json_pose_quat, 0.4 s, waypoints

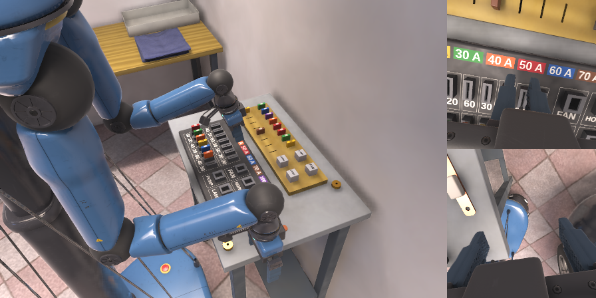R 364 -284 67, 0 0 -100, 0 -100 0, 94. L 465 136 90, 20 0 -98, 0 -100 0, 18. Base. Camera 188 -635 806, 20 70 -69, 94 -34 -7
{"right": {"position": [0.364, -0.284, 0.067], "rotation": [0.001, 1.000, 0.000, 0.000], "gripper": 0.094}, "left": {"position": [0.465, 0.136, 0.090], "rotation": [0.000, 0.995, -0.001, 0.101], "gripper": 0.018}, "base": [0.000, 0.000, 0.000]}

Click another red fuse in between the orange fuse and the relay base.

{"right": {"position": [0.363, -0.284, 0.067]}, "left": {"position": [0.628, 0.153, 0.080], "rotation": [0.000, 0.995, -0.001, 0.103]}}
